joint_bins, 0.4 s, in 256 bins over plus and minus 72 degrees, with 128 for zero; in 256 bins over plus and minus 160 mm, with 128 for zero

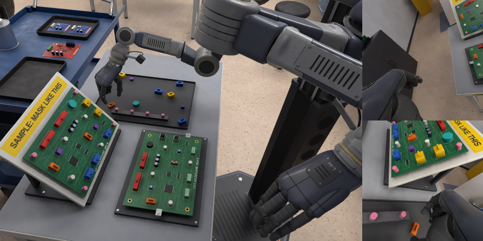R joints 21 27 4 73 28 -78 -54, 550 -310 57, -1 1 -100, 88 47 0, 30, tips 15 16 124, 15 78 126, 6 44 74, -10 40 66, -22 39 59. L joints -10 104 84 127 -72 -102 -114, 328 381 308, 0 0 -100, -100 0 0, 96, tips 15 12 123, 21 -106 124, 4 -106 125, -13 -107 122, -28 -104 102. Torso joints 708. Base. Camera 596 540 751, -26 -66 -70, -94 33 4

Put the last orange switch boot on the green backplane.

128 129 128 122 128 133 126 81 128 128 128 128 128 128 128 128 128 128 128 128 128 128 128 128 128 128 128 128 128 128 255 128 128 128 128 128 128 128 128 128 128 128 128 128 128 128 128 128 128 128
